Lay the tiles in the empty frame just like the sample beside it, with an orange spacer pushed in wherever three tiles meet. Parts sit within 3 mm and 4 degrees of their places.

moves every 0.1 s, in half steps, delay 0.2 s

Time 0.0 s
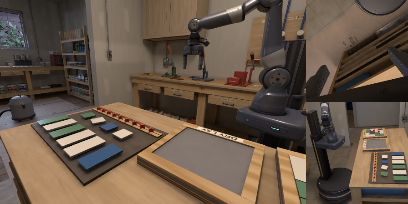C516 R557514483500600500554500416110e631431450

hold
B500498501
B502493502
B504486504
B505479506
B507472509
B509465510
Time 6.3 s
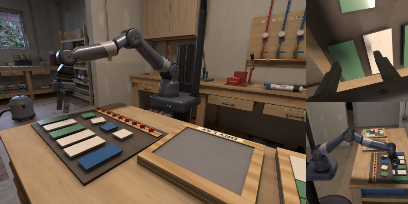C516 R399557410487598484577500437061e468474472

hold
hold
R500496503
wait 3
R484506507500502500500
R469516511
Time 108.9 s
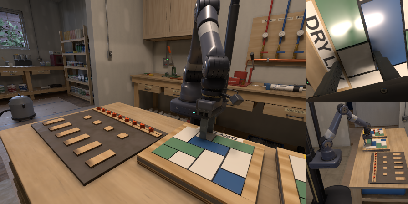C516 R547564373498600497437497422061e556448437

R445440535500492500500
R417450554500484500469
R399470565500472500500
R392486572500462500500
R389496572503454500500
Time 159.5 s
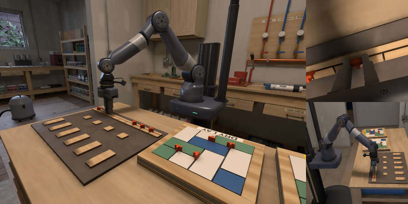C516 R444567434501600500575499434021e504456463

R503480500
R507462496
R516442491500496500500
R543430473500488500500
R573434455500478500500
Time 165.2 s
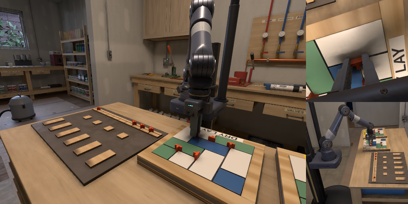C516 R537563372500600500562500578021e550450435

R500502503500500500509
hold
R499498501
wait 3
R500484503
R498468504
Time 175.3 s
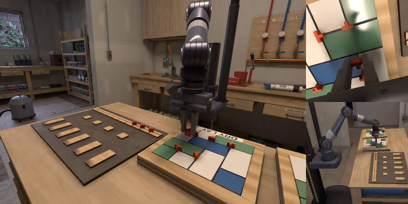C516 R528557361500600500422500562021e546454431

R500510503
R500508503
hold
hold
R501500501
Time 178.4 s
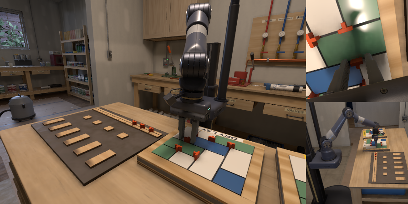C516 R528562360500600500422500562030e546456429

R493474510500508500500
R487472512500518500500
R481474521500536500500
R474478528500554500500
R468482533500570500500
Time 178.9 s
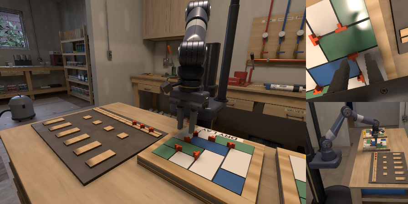C516 R526554362500600500429500570030e546453432

R465486536500584500500
R464488537500588500500
R464492540500590500500
R464494540500588500500
R462496539500592500500
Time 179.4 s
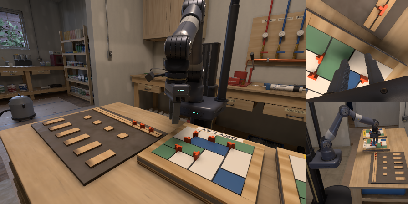C516 R516550371500600500494500600030e543449439

R462500539500592500500
R464500537500588500500
R462500539500588500500
R462502539500590500500
R464504537500590500500
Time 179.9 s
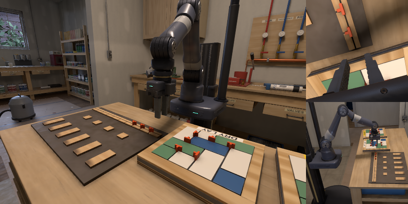C516 R506550381501600500572500569030e539446444

R465506536500588500500
R465508536500590500500
R468510533500590500500
R475510526500584500500
R480512522500578500500
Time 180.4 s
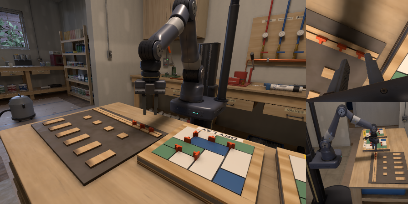C516 R496552391501600499600499490030e534444449

R484512518500562500500
R487512515500546500500
R491510511500526500500
R494506508500512500500
R497502506
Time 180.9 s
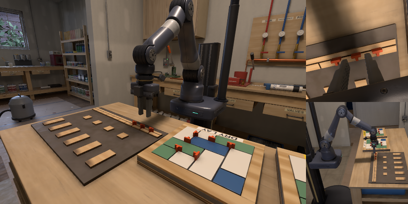C516 R491556396501600499577499436030e531445450

hold
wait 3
R500500500
hold
hold
R501498501
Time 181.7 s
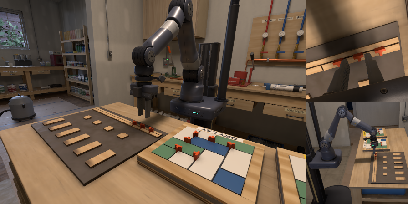C516 R491557396501600499575499434030e531445450

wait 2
R497510497
R493522493
R493530493
R496530498
R499528501
R500524500
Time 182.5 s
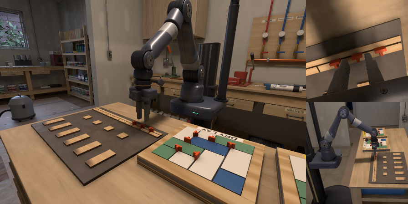C516 R490561395501600499575499434030e529448447

R501516501
R500510503
hold
hold
R501498501500500500470
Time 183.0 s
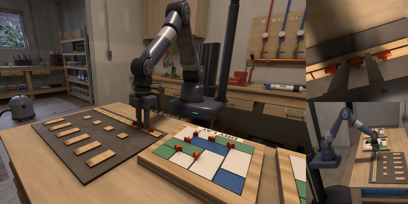C516 R489567395500600499575499434030e527450445

hold
hold
hold
hold
hold
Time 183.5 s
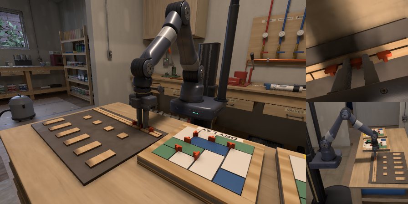C516 R489567395501600499575499434021e527450445

R500496503
R500492503
R501488501
R500480500
R504462496500502500500
R513442490500506500500
R536432471500520500500
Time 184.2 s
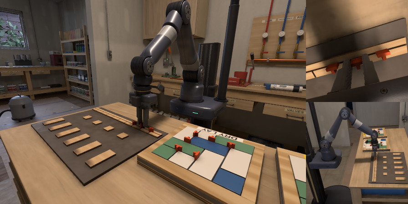C516 R489564395500600499575499434021e527449446

R562434449500538500500
R581456434500554500500
R590476426500564500500
R591490422499568499500
R595496420499570499500
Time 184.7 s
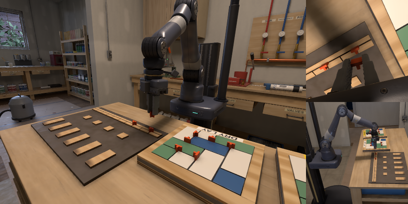C516 R502549384500600500554500416021e537445447

R592500423499570499500
R594500422499570499500
R592506423500570500500
R590512423500570500500
R584518429497566500500
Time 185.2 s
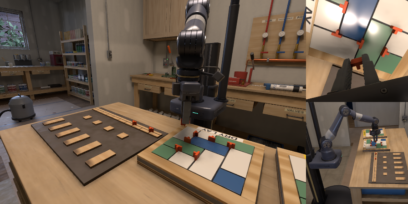C516 R528548362500600500492500400021e547450435

R572524440497558500500
R552526459499538499500
R532522475499520499500
R514512489
hold
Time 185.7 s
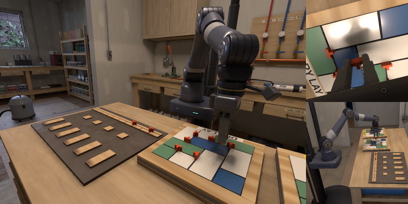C516 R549554344500600500441500419021e556462422

hold
hold
R500498503500502500500
R500500503
R498514504
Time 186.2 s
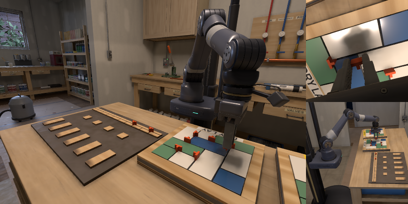C516 R551556342500600500438500421021e557464420

R497526503
R499524501
R500516503
R500508503
R500506503
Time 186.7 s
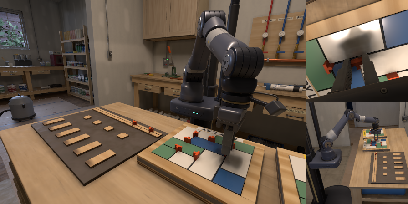C516 R551561342500600500438500422021e557466419

hold
R500500503
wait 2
R499500501
R499502501
R500504503
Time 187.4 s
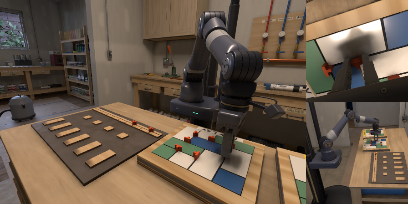C516 R551562342500600500438500422021e557466418

R500504503
hold
hold
R500502503500498500510
R500502503500498500509
hold
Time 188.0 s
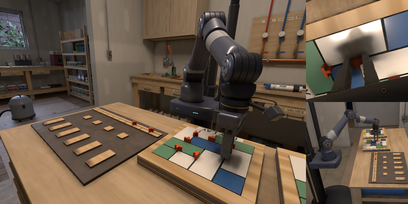C516 R551563342500600500438500422021e557467418

hold
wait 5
R498496504
hold
hold
hold
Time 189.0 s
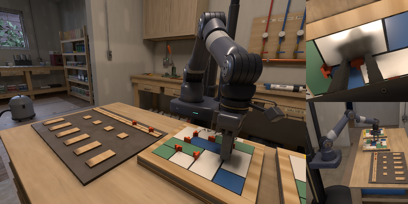C516 R551563342500600500438500421030e557467418

R499484501
R497468503
R491454511500498500500
R480448522500492500500
R454450544500470500500
R430462566500448500500
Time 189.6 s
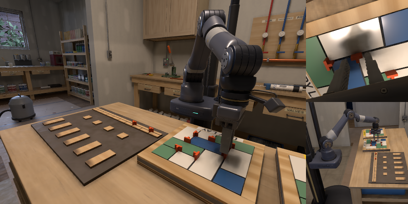C516 R550558343500600500439500421030e556464420

R417476579500434500500
R414488581500424500500
R410494583500420500500
R409498584500420500500
R412504584501420501500
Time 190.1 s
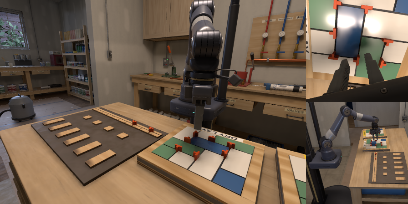C516 R531549360500600499484499401030e549451434

R413510583501420501500
R420518573500422500500
R430526566500428500500
R451526547501450501500
R468522530501472501500
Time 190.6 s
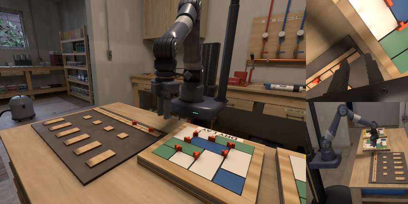C516 R507551382501600499556499417030e539445445

R486514514500488500500
hold
hold
R501498501
hold
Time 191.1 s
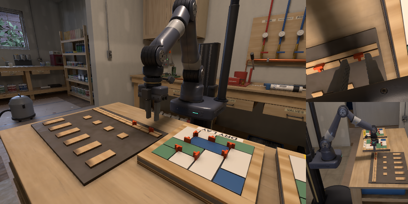C516 R499556389501600499575499434030e534446446

hold
hold
R501500501
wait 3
R497510497
R493522493
R493528493
R496530498
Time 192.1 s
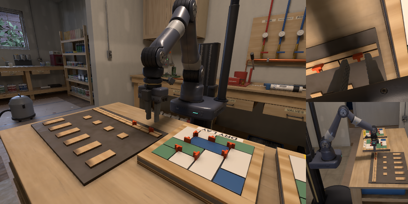C516 R499558388501600500575499434030e534447446

R499528501
R500524503
R500518500
R500510500
hold
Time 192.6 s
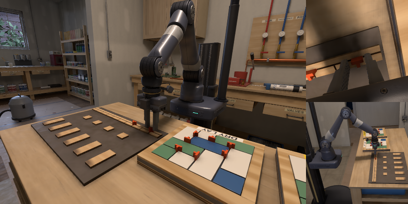C516 R498566387501600500575499434030e531451441

hold
R500498503499500501470
hold
R500498503500500500500
hold
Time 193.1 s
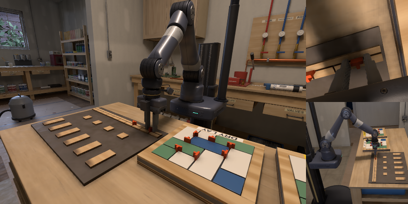C516 R498567387500600499575499434023e531451441

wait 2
R501496501
R501492501
R500488503
R501480501
R506460497
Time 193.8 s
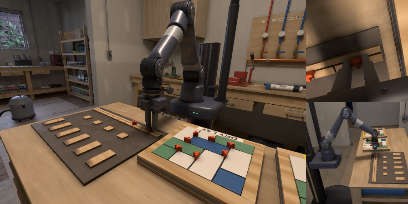C516 R498566387500600499575499434021e531451441

R514442489
R538436470500498500500
R564438448
R581456431500498500500
R588478424500498500500
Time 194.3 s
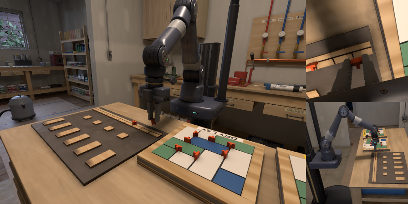C516 R502555383500600499576499435021e536447444

R591496422500496500500
R592506423
R584514429499498499500
R574522438499498499500
R553526455499498499500
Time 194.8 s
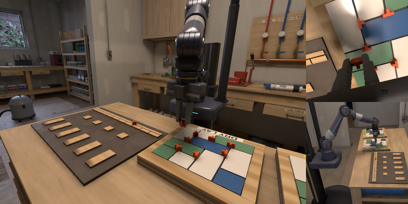C516 R527549363500600500577500436021e547451435

R533524474
R513512490
R503502500
hold
hold
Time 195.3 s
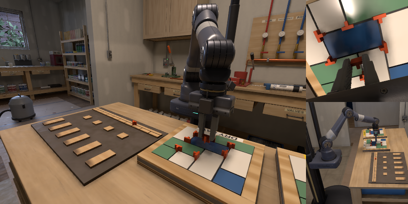C516 R539555351500600500578500437021e552458426

hold
hold
R497498503
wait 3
R500512503
R500528503
R500526503
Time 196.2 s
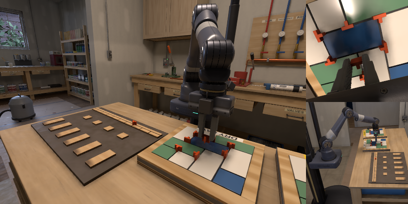C516 R539556351500600499578499437021e552458426

R500514503
R500510503
R500508503
hold
hold
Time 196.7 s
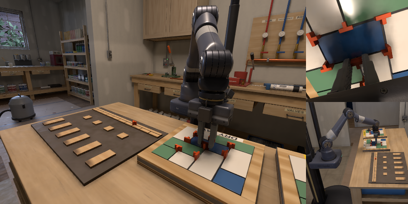C516 R539562351500600500578499437021e551460424

hold
R498500504
R498504504
R500504503
R500504503
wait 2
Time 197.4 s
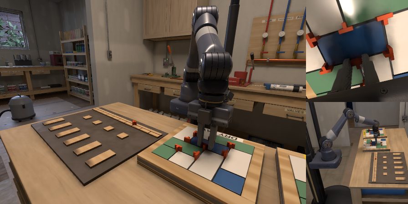C516 R539563352500600499578499437021e551460424

R499500501500498500510
R499500501500498500509
hold
R500498503
hold
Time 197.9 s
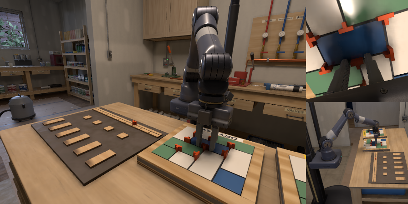C516 R539563351500600500579499438030e551461424

hold
R500484503
R498466504
R488450514
R471444528
R443450554500502500500
R419462574
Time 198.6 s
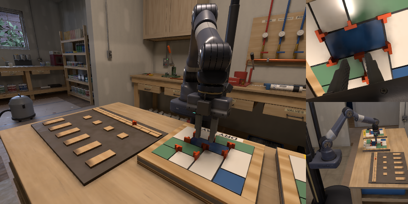C516 R538555353500600499579499438030e551458426

R406478587500502500500
R403492592500502500500
R401498594500502500500
R403500592501502501500
R403502589501502501500
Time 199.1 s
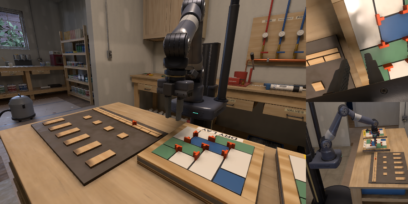C516 R514549374501600499577499437030e543447441

R403508589500502500500
R407518585500504500500
R422526574
R442528555
R464524534
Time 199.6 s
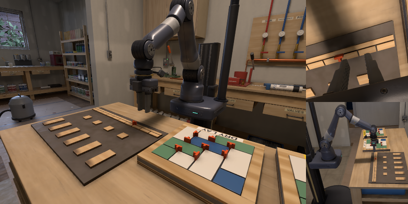C516 R488552398501600499576498435030e532444452

R483514517501500501500
R496504507
hold
hold
hold
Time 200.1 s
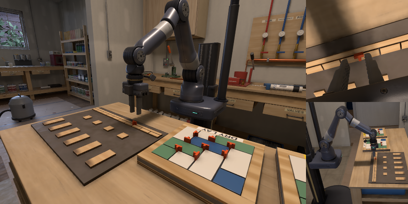C516 R481556405500600499576499435030e527445454

hold
hold
R501500499
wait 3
R497510497
R493522493
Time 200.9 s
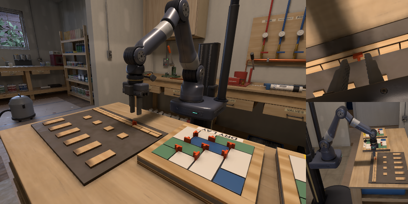C516 R481556404500600499576499435030e527445453

R494530494
R497532497
R500530500
R500524503
R500516503
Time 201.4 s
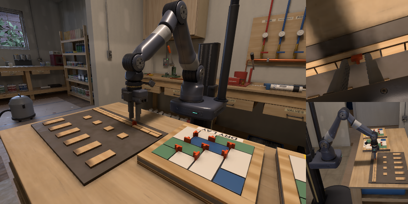C516 R480563403500600499576499435030e524448450

R500510503
hold
R501500501
R501498501500500500470
hold
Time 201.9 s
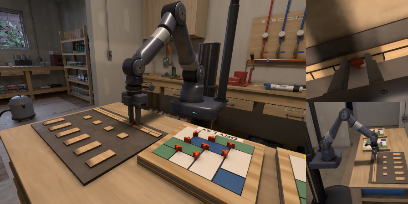C516 R480567403500600499576499435030e522450449

hold
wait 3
R500496500
R500492500
R500488503
R501482501
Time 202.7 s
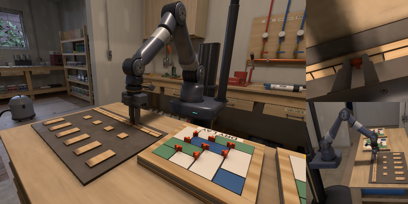C516 R480567403500600499576499435021e522450449

R506462497
R512442489500496500500
R531432465500484500500
R551436440500470500500
R568456424500456500500
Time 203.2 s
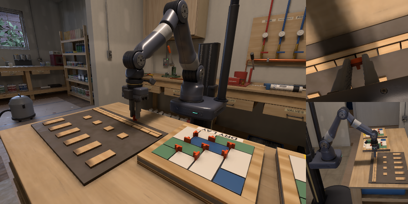C516 R481558401500600499576499436021e526447451

R576476414500444500500
R580490410499436499500
R580498410499434499500
R579500409500436500500
R580498407500434500500
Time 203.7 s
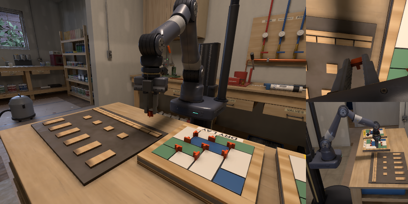C516 R500548380500600500597500476021e536447444

R579498409499434499500
R579500411499436499500
R580506410499436499500
R577512413497438500500
R571520418497442500500
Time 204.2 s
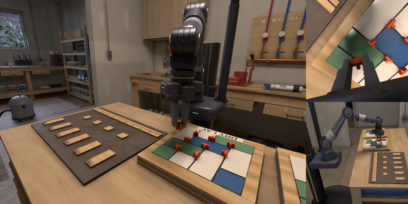C516 R522548354501600500593499538021e544457429

R563526429500450500500
R545526449500468500500
R528520468499484499500
R512508486
hold
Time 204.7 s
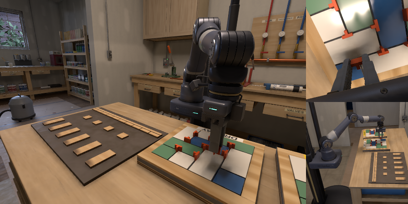C516 R540554333500600501564499577021e552474414

hold
R498498504499500501500
hold
hold
hold
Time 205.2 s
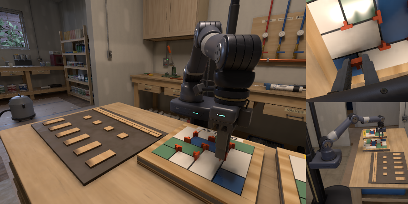C516 R542555331501600500562500578021e552476413

hold
hold
R498498504
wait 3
R501514501
R501528501
R500526503
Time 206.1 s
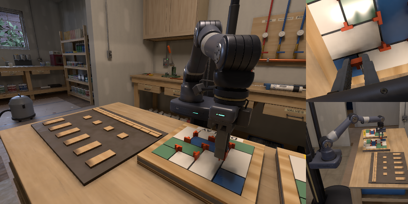C516 R541555331500600500562500578021e552475413

R499514501
R500508503
R500508503
hold
hold
